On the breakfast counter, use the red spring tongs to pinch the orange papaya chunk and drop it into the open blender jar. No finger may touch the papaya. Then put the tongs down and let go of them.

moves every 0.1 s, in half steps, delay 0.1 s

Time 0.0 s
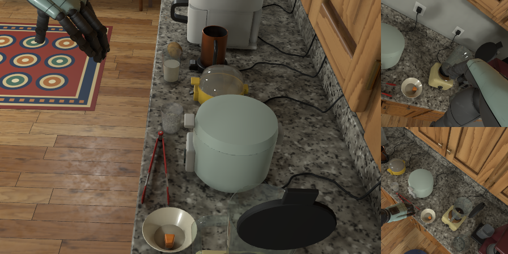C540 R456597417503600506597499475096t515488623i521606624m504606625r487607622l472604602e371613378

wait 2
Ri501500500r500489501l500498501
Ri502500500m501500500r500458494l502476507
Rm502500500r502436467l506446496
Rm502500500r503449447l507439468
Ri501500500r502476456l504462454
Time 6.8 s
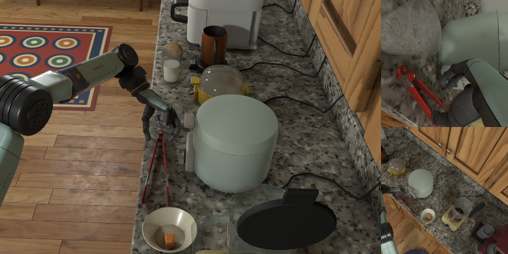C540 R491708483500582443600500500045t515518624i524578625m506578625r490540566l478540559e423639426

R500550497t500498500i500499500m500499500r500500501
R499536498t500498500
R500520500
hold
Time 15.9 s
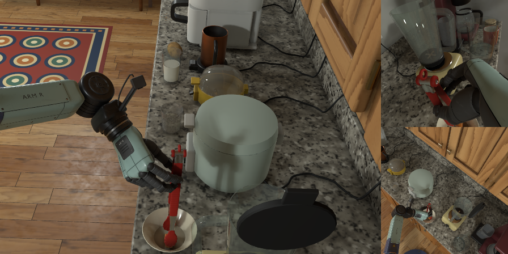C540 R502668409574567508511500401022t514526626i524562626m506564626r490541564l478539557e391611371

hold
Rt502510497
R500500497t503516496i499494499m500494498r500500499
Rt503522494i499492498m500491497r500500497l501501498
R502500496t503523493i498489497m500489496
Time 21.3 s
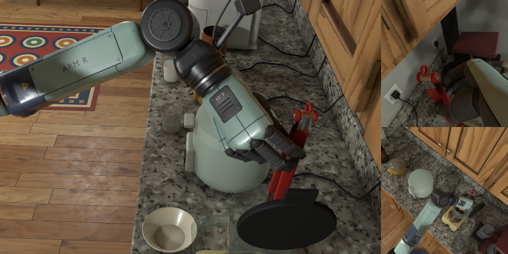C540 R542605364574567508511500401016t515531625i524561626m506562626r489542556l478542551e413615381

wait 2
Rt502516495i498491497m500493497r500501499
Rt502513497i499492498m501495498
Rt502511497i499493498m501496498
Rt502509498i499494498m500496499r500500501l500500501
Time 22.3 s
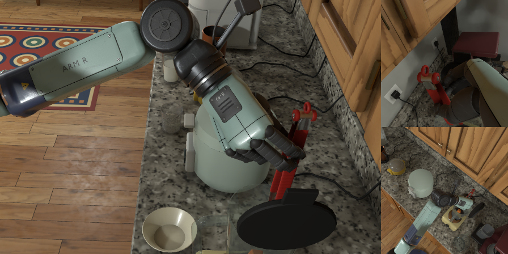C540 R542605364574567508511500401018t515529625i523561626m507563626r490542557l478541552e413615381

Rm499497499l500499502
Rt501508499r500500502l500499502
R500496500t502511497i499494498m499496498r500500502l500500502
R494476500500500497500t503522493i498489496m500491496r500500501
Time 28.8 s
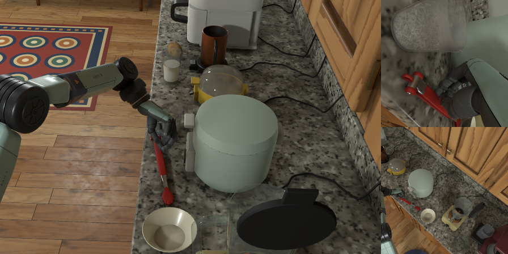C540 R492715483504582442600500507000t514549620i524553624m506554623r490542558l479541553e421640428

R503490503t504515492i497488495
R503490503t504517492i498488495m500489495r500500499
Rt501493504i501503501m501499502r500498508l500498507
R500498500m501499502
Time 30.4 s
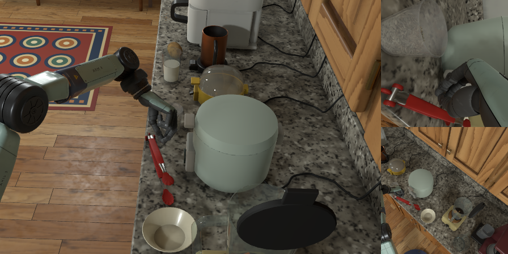C540 R493708484503582442600500506000t515546622i524553626m504550624r491540558l479541553e420639428

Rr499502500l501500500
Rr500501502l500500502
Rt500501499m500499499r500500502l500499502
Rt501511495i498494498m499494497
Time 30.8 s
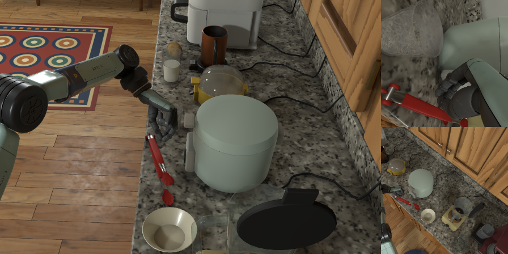C540 R493707484503582442600501506000t515544622i524553626m505553625r490541559l478541554e420639427

R499500498501498502500t501507497i499498499m499498498r500500502l500500501
R498498494504496502500t500492501i501510501m500509501r500500503l500500502
R494498490508492501500t500477502i502518501m501517501r500500504
R491496484514488501500t500475503i501519501m501517501r500500504l501498504
R489496481517486501500i500513500m501513501r500500502
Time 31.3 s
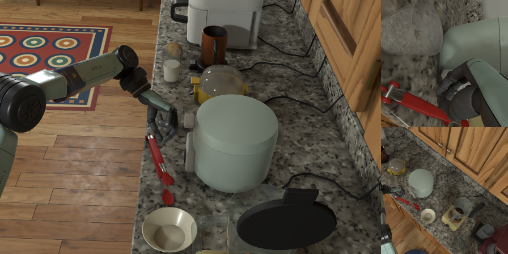C540 R493706483504583444600501509008t515538622i524560626m505560625r490541562l478540556e419637425

R488494476521484503500m501507500r500500502l501499503
R486496478521482503500t500498500
R486496478518484503500
R488498484515486503500r500499501
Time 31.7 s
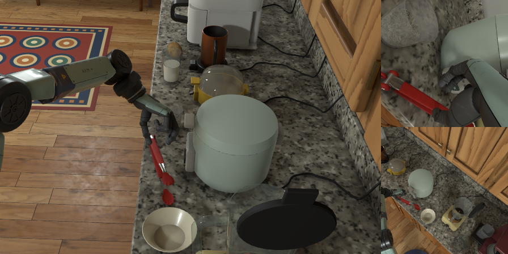C540 R490706480508589456598501519038t515520624i524573626m506573625r490541565l479539559e416628415

R492498488511490501500t500501500i499499499m500499500
R496502493507494502500
R497508497
R500514500
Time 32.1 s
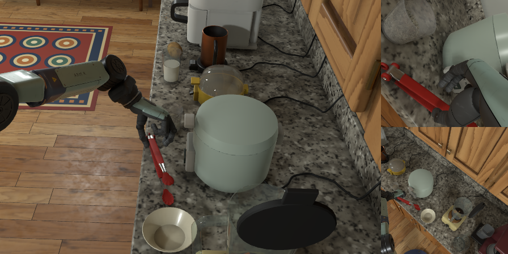C540 R489706477510593463597500526036t515521624i523572625m506572625r490540566l479539559e414623408

R500518500
R502520499
R500520500
R500520500
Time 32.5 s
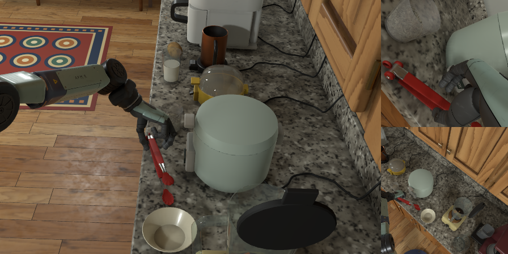C540 R489709477509593464597500526036t515521624i523572625m506572625r490540566l479539559e414624409

R500516500
R500510500
R500504500
hold
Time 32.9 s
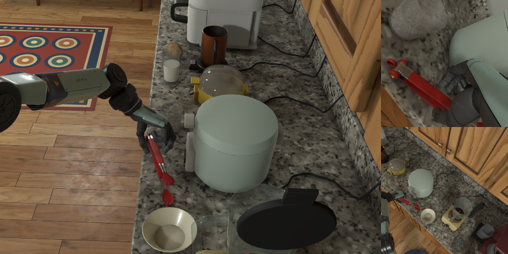C540 R489712477509593464597500526036t515521624i523572625m506572625r490540566l479539559e415624410

hold
Rt500504500i500496500m500495500
hold
Ri500496500m500495500
Rt500503500i500496500m500495500
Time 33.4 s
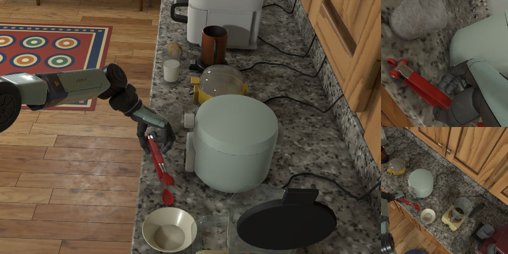C540 R489712477509593464597500526029t515524624i523569625m506568625r490540566l479539559e415624410

Rt500503500i500496500m500495500
Rt500503500i500496500m500495500
Rt500503500i500496500m500495500
Rt500503500i500496500m500495500
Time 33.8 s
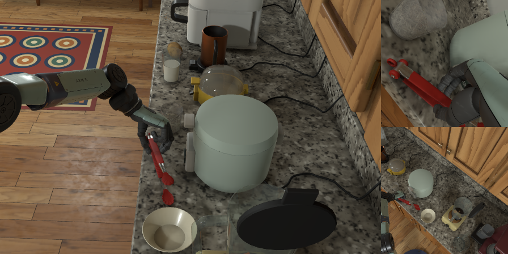C540 R489712477509593464597500526021t515527624i523564625m506562626r490540566l479539559e415624410

Rt500504500i500495500m500500499
Rt500504500i500495500
Rt500499500i500495500
Rt500502499i500498499m500497499
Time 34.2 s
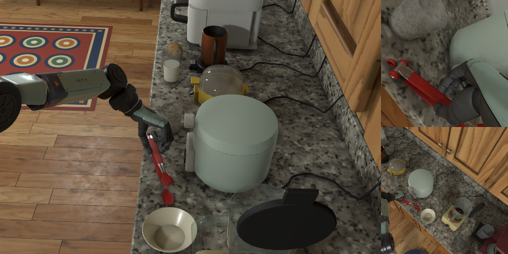C540 R489712477509593464597500526016t515530624i524560626m506562625r490540566l479539559e415624410

Rt501507498i499497498m500495499r500500498l500501498
Rt501513497i499496498m500493499r500500497l501500497
Rt501512497
Rm500495498r500500497l501500497
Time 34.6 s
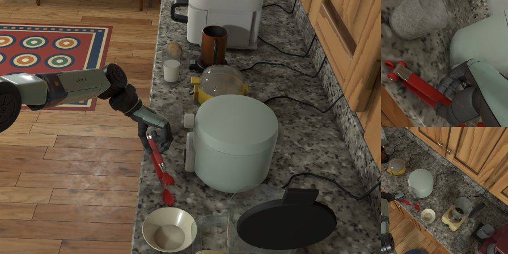C540 R489712477509593464597500526014t515531624i523559625m506560625r490540564l479539557e415624410

Rm500494497r500500497
Rl500500498
Rr500500497l500500498
hold
Rr500501497l500501498
R503496500500502500500
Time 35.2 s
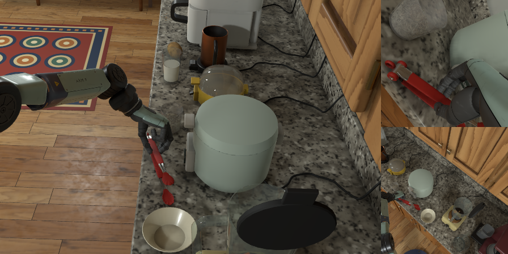C540 R489712477509593464597500526014t515531624i523559625m507559625r491540559l479539553e415624410

R507494499
R516492497500506500500r499501499l500501499
R523494493500508497500
R526496493502510490500
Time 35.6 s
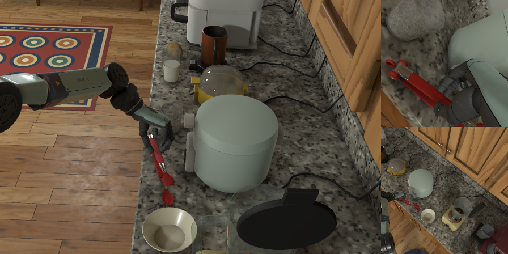C540 R491711477509593463597500524014t515531624i523560625m507559625r490541557l479541552e415625410

R526496493504510483500r500501499l500501499
R522496494506510474500
R516496494505508466500e479498510
R506498495506506461500
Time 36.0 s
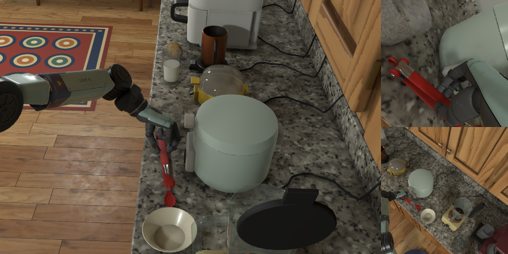C540 R495710476515592465598491518014t516531624i524560625m507559625r490542556l478542551e414625412

R500498494507504459500
R493500495507502459500
R489502496507502459500
R486504499506500458500
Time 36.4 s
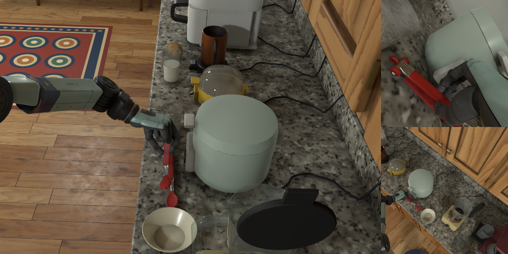C540 R497710475537587468593466514014t516531624i524560625m507559625r490542556l478542551e408625414

R486506499506500458500
R487508498506500461500
R489510499505500464500
R490510498505500469500
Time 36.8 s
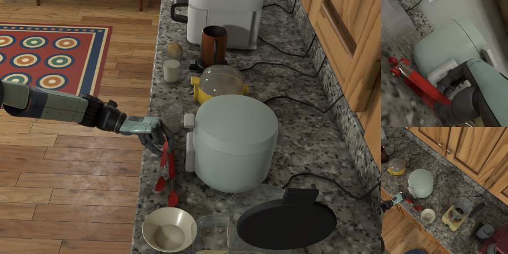C540 R495711475558576471581442512014t516531624i524560625m507559625r490542556l478542551e402627419

R492510499503500476500
hold
R498502501500500494500
R500500500
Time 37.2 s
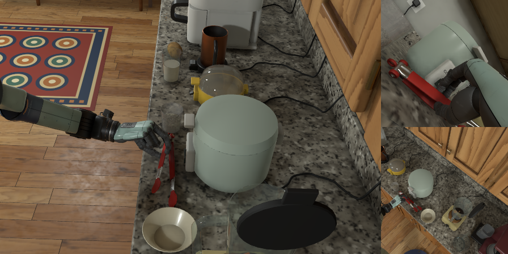C540 R494712474570566473570430510014t516531624i524560625m507559625r490542556l478542551e400631425

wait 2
Rt500506499i500497499m500496499r500501500
Rt500501500i500499500m500499500r500501500
R499500498t500499500i500502500m500502500r500499500
Rt500497500i500504500m500504500r500499500
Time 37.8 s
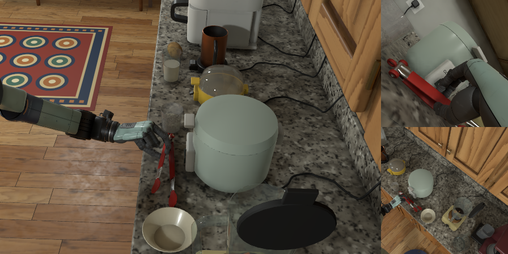C540 R494712474570566473570429510015t516530624i524560626m507559625r490543556l478542551e400631425

Rt500494500i500509500m500509500r500499501l500500501
Rt499480500i500520500m500521500r500499504l500498504
Rt499475500i500525500m500525500l500499503
Rm500520500r500499507l501498505
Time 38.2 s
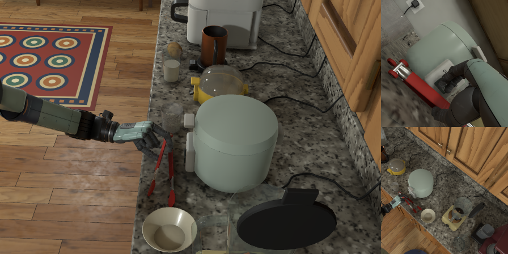C540 R494712474570566473570429510043t516517625i524575626m507574625r490541559l478541553e400631425

Rt500488499l500500503
Rt500489499r500500504l500500503
Rt500489499r500500502l500500502
Rt500488499
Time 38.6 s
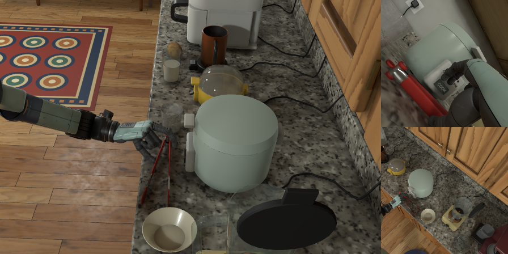C540 R494711474570566473570429510068t515506624i524589625m507589625r490540565l478540558e400631425

R497504500t500488499r500500501
R493504501t500488499l501500501
R490504501t500487499
R484504500
R482504500t501487498l500499501
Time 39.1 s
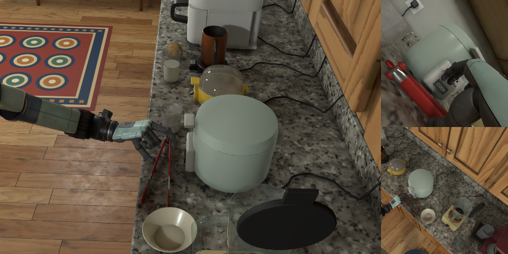C540 R493711474571566473570429510069t514505625i524589625m507589625r490540566l479540559e399630424

R476504500t502487498
R474500501t502487498
R469492501t503487498
R466480500
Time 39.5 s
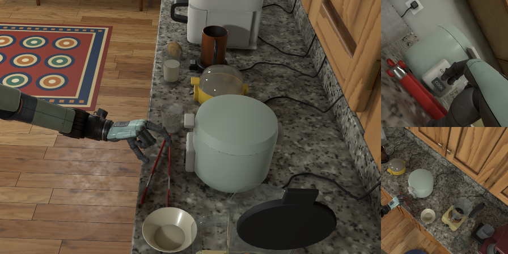C540 R489710474570566473570429510073t514501624i524589625m507589625r490540566l479539560e398630424

R460462500
R456442501t501500500
R450424501t499510502
R448412500t499512502e483464438
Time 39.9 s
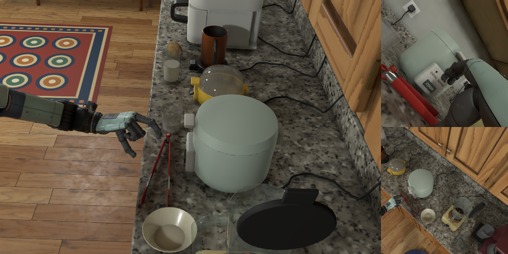C540 R481703474570566473570429510081t517493623i524589625m507589625r490540566l479539560e394626419

R449404499t499509501
R455406500
R460420500
R472440501
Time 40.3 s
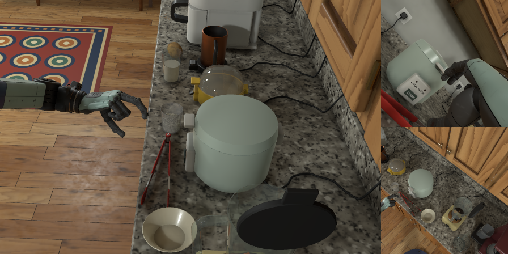C540 R471684474570566473570429510070t515504624i524589625m507589625r490540566l479539560e391618405

R484466500
hold
hold
R500500500
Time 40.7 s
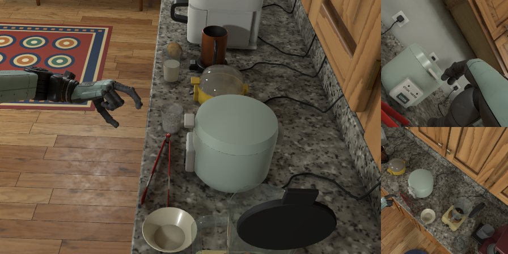C540 R469679474570566473570429510070t515504624i524589625m507589625r490540566l479539560e390617403

hold
hold
hold
hold
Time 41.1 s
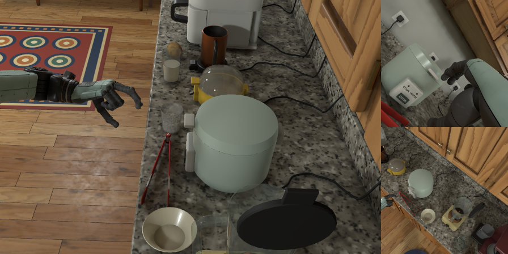C540 R469679474570566473570429510070t515504624i524589625m507589625r490540566l479539560e390617403

hold
hold
hold
hold
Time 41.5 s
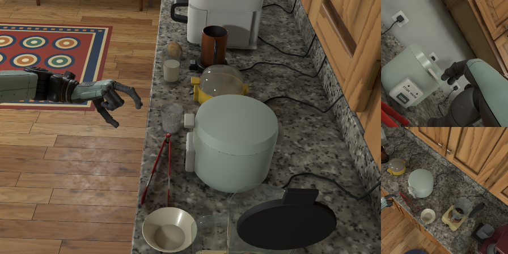C540 R469679474570566473570429510070t515504624i524589625m507589625r490540566l479539560e390617403

done
